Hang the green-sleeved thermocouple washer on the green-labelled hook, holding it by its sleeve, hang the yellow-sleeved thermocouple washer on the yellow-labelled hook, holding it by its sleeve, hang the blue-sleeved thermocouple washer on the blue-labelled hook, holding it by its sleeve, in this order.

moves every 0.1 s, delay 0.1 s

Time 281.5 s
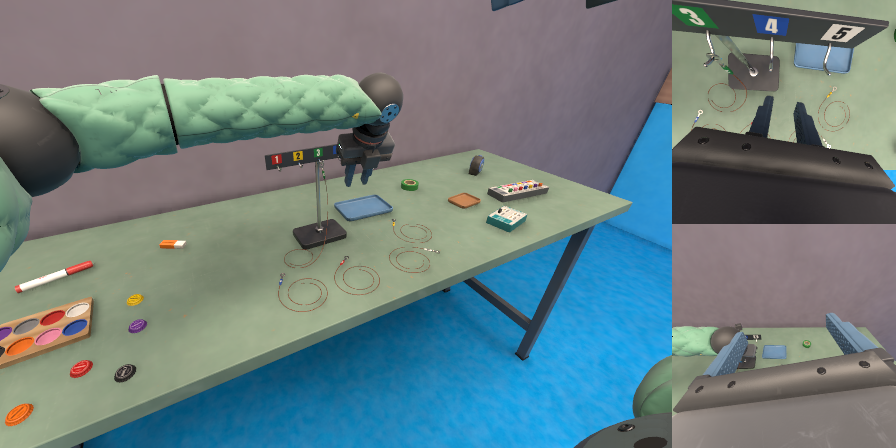C531 R567487389461521590586474544110e660576335 L515579422488590541596500528030e416527331

L534532518507516500500
L532531519508517500500
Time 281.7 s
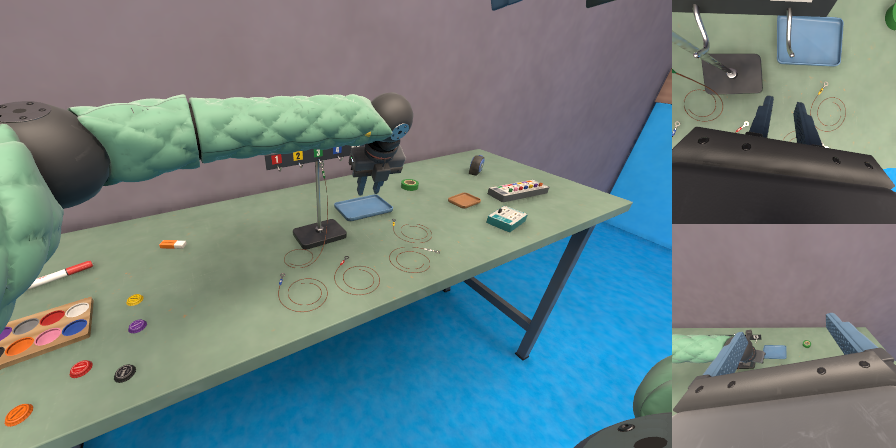C531 R567487389461521590586474544110e660576336 L524588427494588547599500514030e420532333

L532533521509518500500
L531533522509518500500
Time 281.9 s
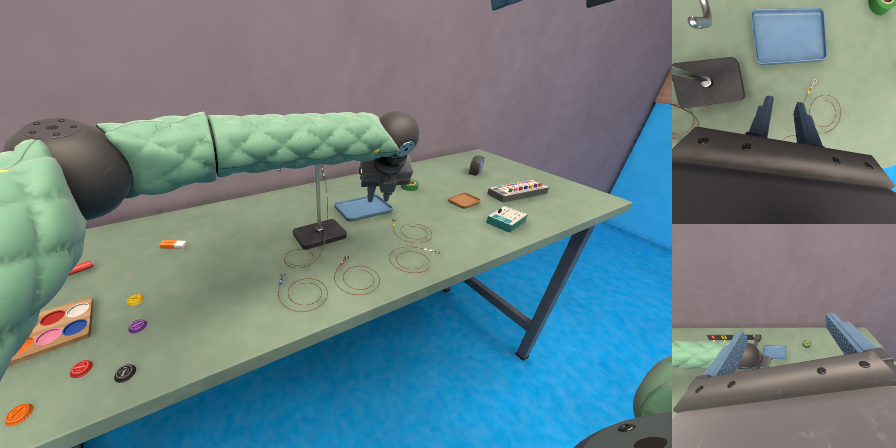C531 R567486389461521590586474544110e660576336 L529593430498586551600500505030e424537335

L527529519508516500500
L520522514507512500500
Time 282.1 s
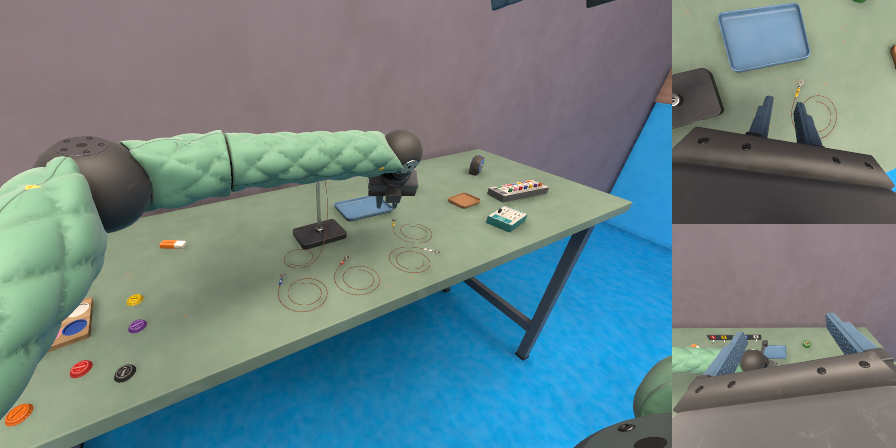C531 R567487389461521590586474544110e660576335 L536601435504583555600500492030e428542336

L512512509505508499500
L505504503
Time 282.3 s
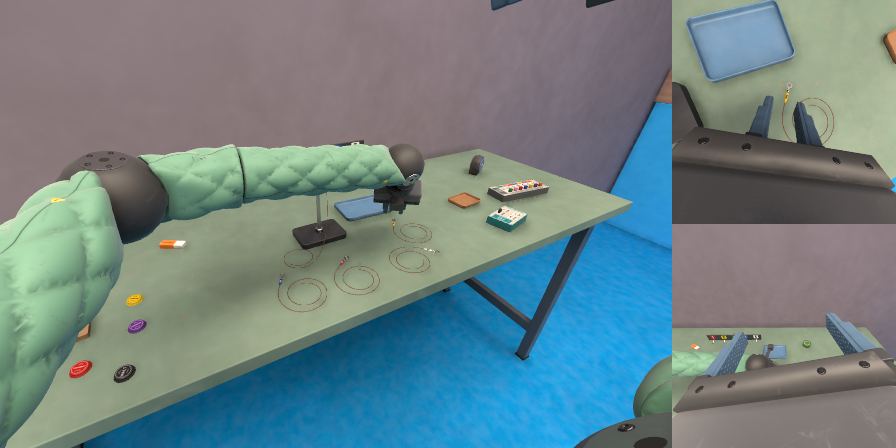C531 R567487389461521590586474544110e660576335 L540605438510580559599500483030e429545336

hold
hold
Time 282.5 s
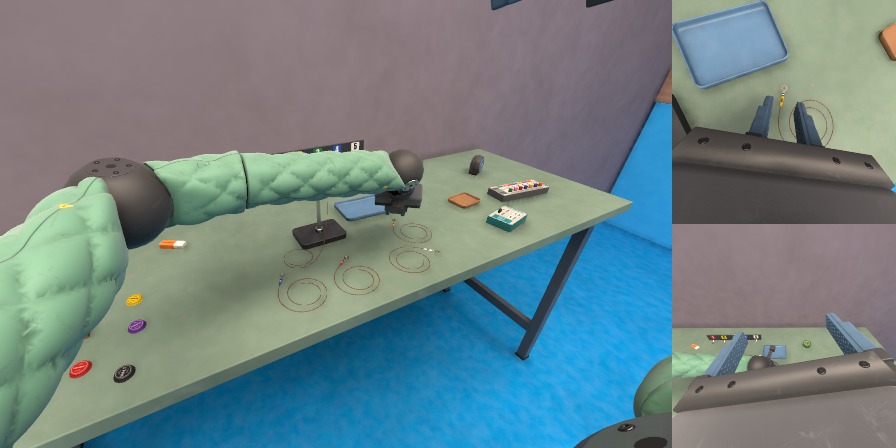C531 R567486389461521590586474544110e660576335 L541606439510580559598500483030e429545336

L499498499
L499501500500500500486
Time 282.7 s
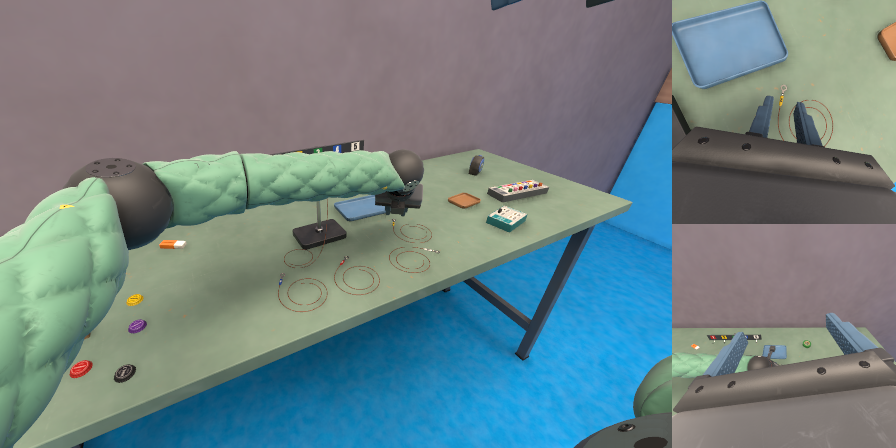C531 R567486389461521590586474544110e660576336 L541606439511580559598500483030e429546337

L500505502500501500500
L501511505
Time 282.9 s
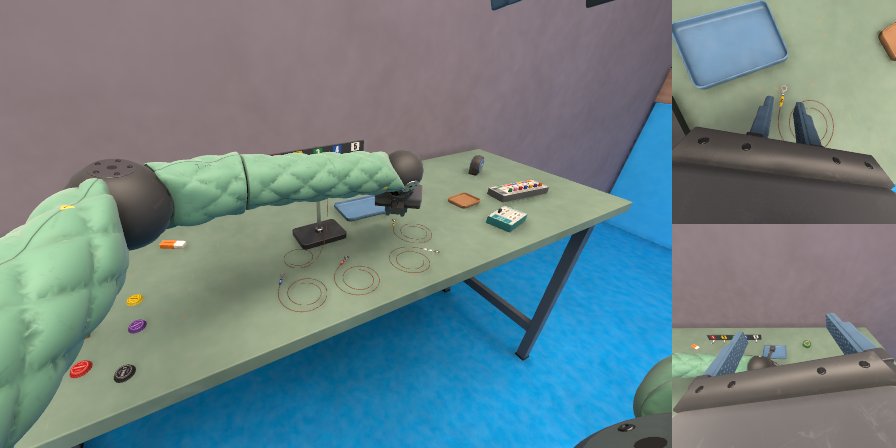C531 R567487389461521590586474544110e660576336 L541608440511580559598500482016e430546337

L501516508e515515502
L501517508501501500500
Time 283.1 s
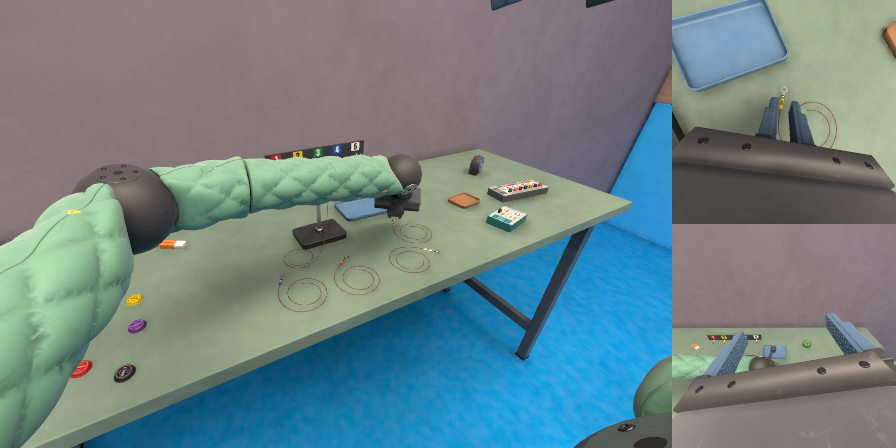C531 R567487389461521590586474544110e660576336 L541611441511580559598500482016e431549337

L500514506
L499510504
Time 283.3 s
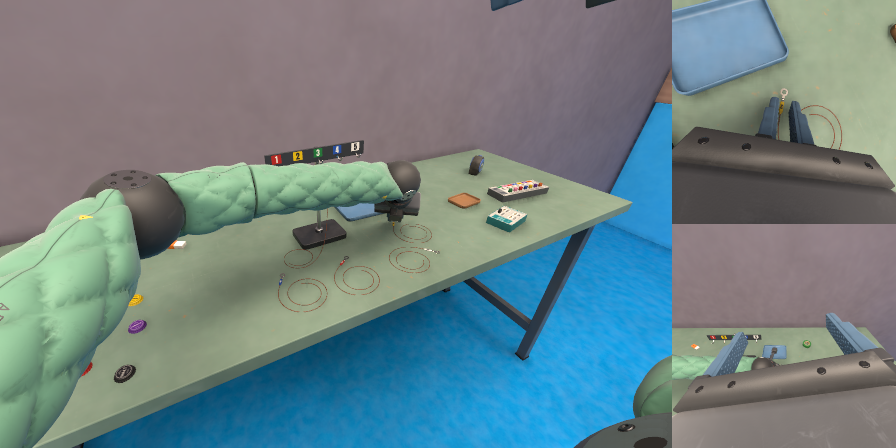C531 R567487389461521590586474544110e660576335 L541615443511580559598500481016e432551337

L500505502
L500501500
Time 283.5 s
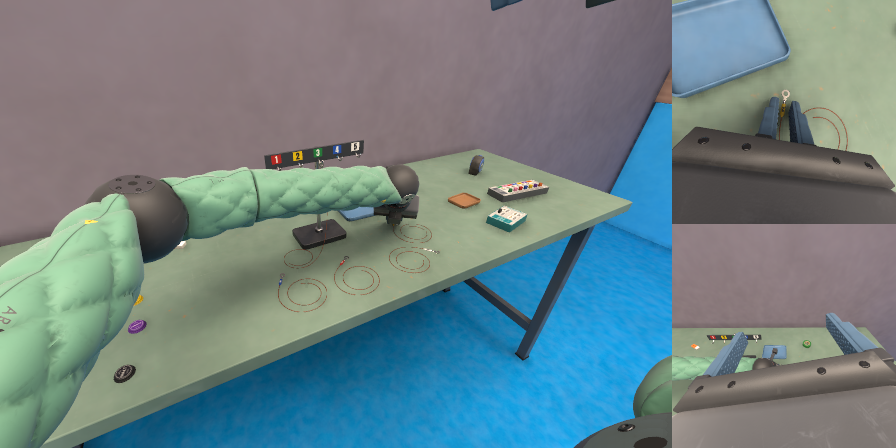C531 R567487389461521590586474544110e660576335 L541616444512580559598500481016e433552337

L500500499
L499500499500500500484
hold
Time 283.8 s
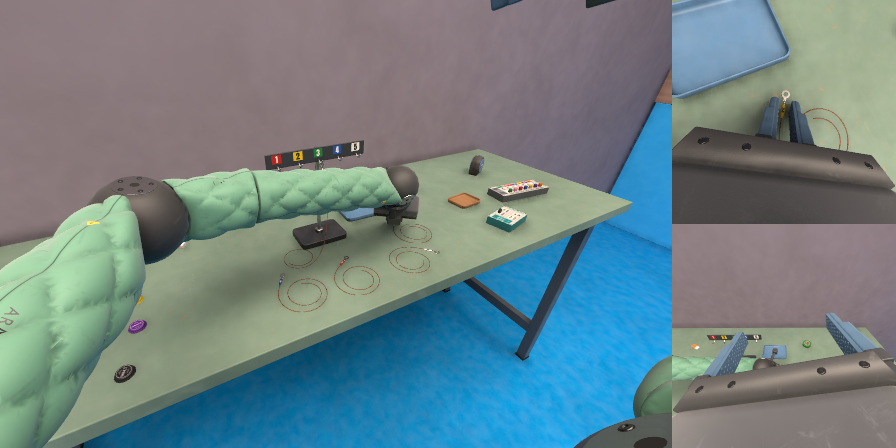C531 R567487389461521590586474544110e660576336 L541616444512580560598500481016e433552337

hold
hold
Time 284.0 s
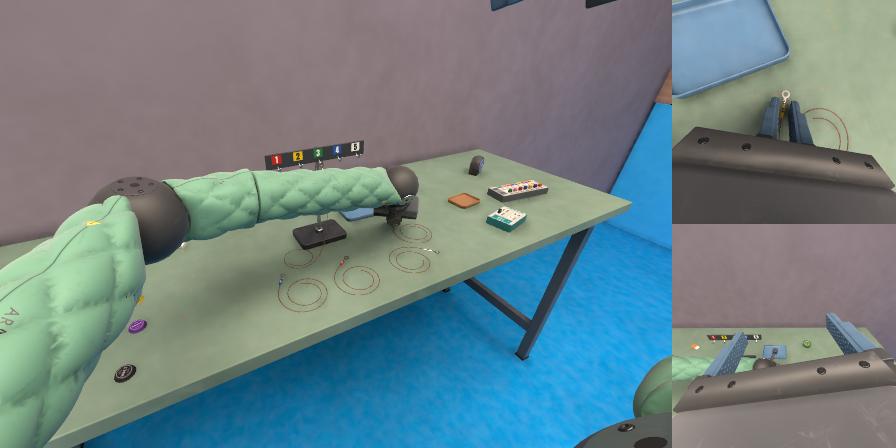C531 R567487389461521590586474544110e660576336 L541616444512580559598500481005e433552337

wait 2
L500497498
L500492497
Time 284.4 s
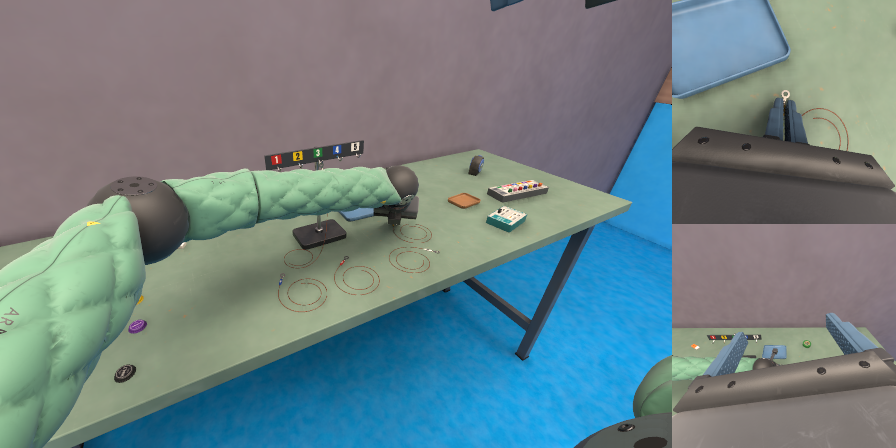C531 R567487389461521590586474544110e660576336 L541616444512580559598500481005e433552337

L501483496
L501474495
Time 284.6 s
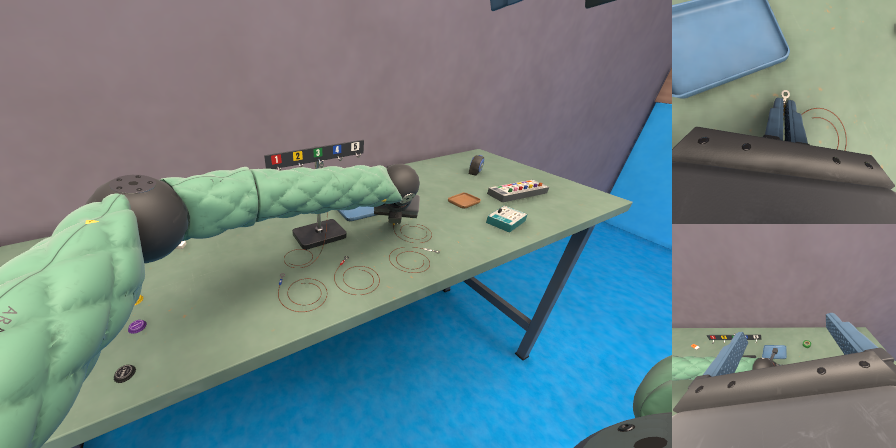C531 R567487389461521590586474544110e660576335 L541613443512580559598500481005e433550337

L501473495
L501478495
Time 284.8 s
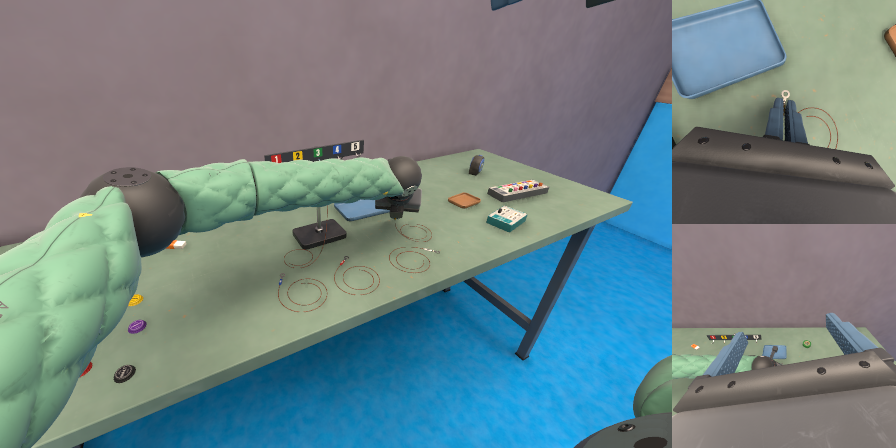C531 R567487389461521590586474544110e660576336 L542607442511580559598500481005e432547337

L501486497
L500493498
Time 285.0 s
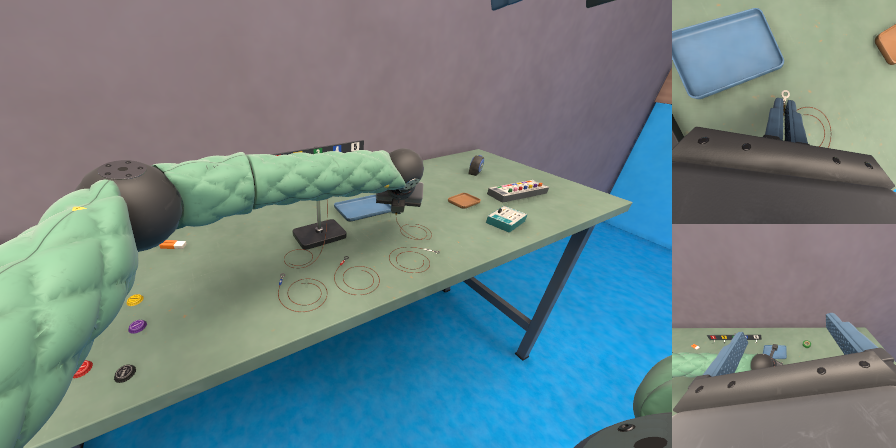C531 R567487389461521590586474544110e660576336 L542605442511580559598500481005e432546337

hold
hold
